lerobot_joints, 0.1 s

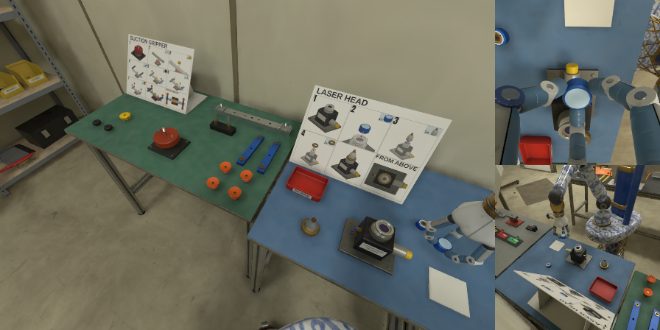R joints 47 26 69 104 -26 68 -141, 470 55 162, 0 0 -100, -99 15 0, 26, tips 0 -21 146, 18 10 146, -19 11 146. Torso joints 496. Base. Camera -8 210 668, 44 50 -75, 75 -66 0
{"j1.pos": 46.7, "j2.pos": 26.0, "j3.pos": 69.2, "j4.pos": 104.2, "j5.pos": -25.9, "j6.pos": 68.2, "j7.pos": -140.6, "grip.pos": 18, "thumb_x.pos": 0.0, "thumb_y.pos": -20.8, "thumb_z.pos": 146.0, "index_x.pos": 17.6, "index_y.pos": 10.4, "index_z.pos": 146.0, "middle_x.pos": -19.0, "middle_y.pos": 10.6, "middle_z.pos": 145.8, "t1.pos": 496.1, "forward.pos": 0.0, "left.pos": 0.0, "turn_left.pos": 0.0}

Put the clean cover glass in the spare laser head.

{"j1.pos": 40.1, "j2.pos": 25.2, "j3.pos": 69.3, "j4.pos": 104.8, "j5.pos": -24.8, "j6.pos": 67.8, "j7.pos": -134.1, "grip.pos": 8, "thumb_x.pos": 0.0, "thumb_y.pos": -6.1, "thumb_z.pos": 139.1, "index_x.pos": -1.2, "index_y.pos": -0.6, "index_z.pos": 135.2, "middle_x.pos": -0.2, "middle_y.pos": -0.2, "middle_z.pos": 135.1, "t1.pos": 496.2, "forward.pos": 0.0, "left.pos": -0.1, "turn_left.pos": 0.0}
